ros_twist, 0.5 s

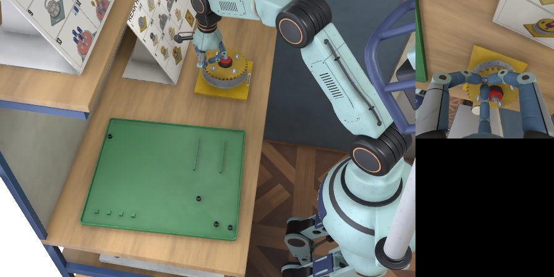R 480 -335 112, 0 0 -100, -18 -98 0, 13, tips 0 -15 132, 12 7 132, -12 7 133. Base. Camera 290 795 1255, 9 -59 -81, -98 -17 1

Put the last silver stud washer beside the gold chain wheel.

twist: {linear: {x: -0.031, y: -0.152, z: -0.001}, angular: {x: 0.00, y: 0.00, z: -0.16}}
gripper: {position: 0.000}
thumb: {thumb_x: 0.000, thumb_y: 0.000, thumb_z: 0.000}
index: {index_x: 0.000, index_y: 0.000, index_z: 0.000}
middle: {middle_x: 0.000, middle_y: 0.000, middle_z: 0.000}
cmd_vel: {linear: {x: 0.000, y: 0.000}, angular: {z: 0.000}}
